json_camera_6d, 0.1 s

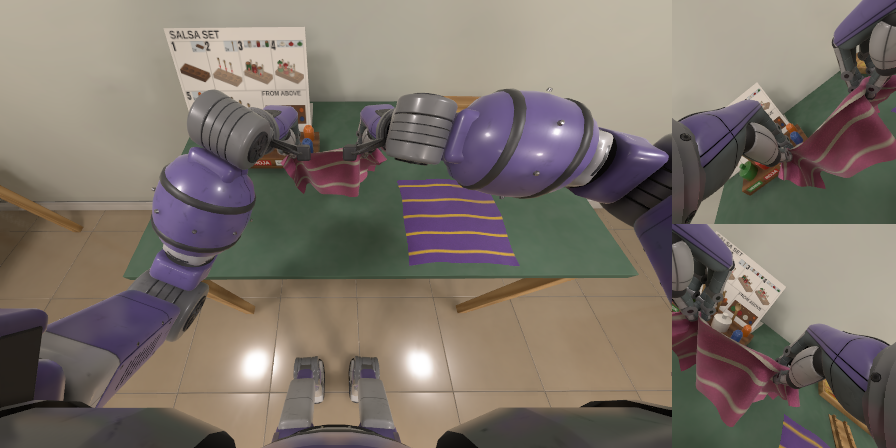R 66 -160 483, -3 26 97, -12 -96 25, 0, tips 19 41 125, 28 50 126, 9 51 128, -13 47 122. L -91 -158 481, 4 26 96, -11 96 -26, 0, tips 13 -41 125, 21 -52 126, 4 -50 125, -12 -47 121. Base. Head 0 60. Camera 552, 0 -50 -87
{"right": {"position": [0.066, -0.160, 0.483], "rotation": [-0.992, 0.110, -0.064, -0.123, -0.960, 0.251], "gripper": 0.000, "thumb": [0.019, 0.041, 0.125], "index": [0.028, 0.050, 0.126], "middle": [0.009, 0.051, 0.128], "ring": [-0.013, 0.047, 0.122]}, "left": {"position": [-0.091, -0.158, 0.481], "rotation": [0.993, 0.099, -0.065, -0.112, 0.960, -0.257], "gripper": 0.000, "thumb": [0.013, -0.041, 0.125], "index": [0.021, -0.052, 0.126], "middle": [0.004, -0.050, 0.125], "ring": [-0.012, -0.047, 0.121]}, "base": [0.000, 0.000, 0.000], "head": [0.000, 1.048]}

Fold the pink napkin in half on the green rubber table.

{"right": {"position": [0.071, -0.161, 0.483], "rotation": [-0.991, 0.118, -0.064, -0.130, -0.959, 0.251], "gripper": 0.000, "thumb": [0.018, 0.072, 0.111], "index": [0.019, 0.036, 0.119], "middle": [0.005, 0.039, 0.121], "ring": [-0.013, 0.047, 0.122]}, "left": {"position": [-0.085, -0.158, 0.481], "rotation": [0.993, 0.099, -0.065, -0.113, 0.960, -0.256], "gripper": 0.000, "thumb": [0.019, -0.071, 0.110], "index": [0.019, -0.031, 0.116], "middle": [0.005, -0.041, 0.121], "ring": [-0.012, -0.046, 0.121]}, "base": [0.000, 0.000, 0.000], "head": [0.000, 1.048]}
